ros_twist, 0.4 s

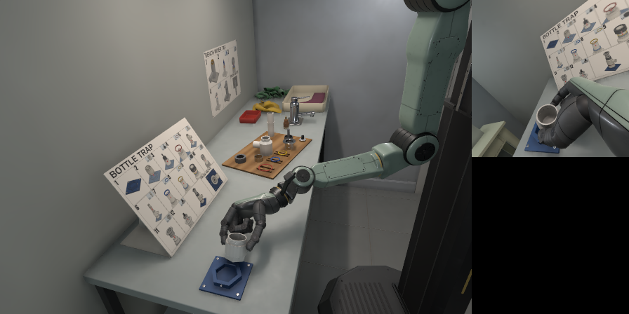R 577 226 71, 29 87 -40, 94 -33 -1, 33, tips 20 20 149, 19 91 150, 8 54 76, -14 50 68. Base. Camera 487 779 617, 11 -88 -47, -99 -7 -10

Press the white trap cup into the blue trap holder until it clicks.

twist: {linear: {x: 0.007, y: 0.016, z: 0.005}, angular: {x: -0.13, y: 0.06, z: -0.20}}
gripper: {position: 0.018}
thumb: {thumb_x: 0.000, thumb_y: 0.000, thumb_z: 0.000}
index: {index_x: 0.000, index_y: 0.000, index_z: 0.000}
middle: {middle_x: 0.000, middle_y: 0.000, middle_z: 0.000}
ring: {ring_x: 0.000, ring_y: 0.005, ring_z: -0.001}
cmd_vel: {linear: {x: 0.000, y: 0.000}, angular: {z: 0.000}}
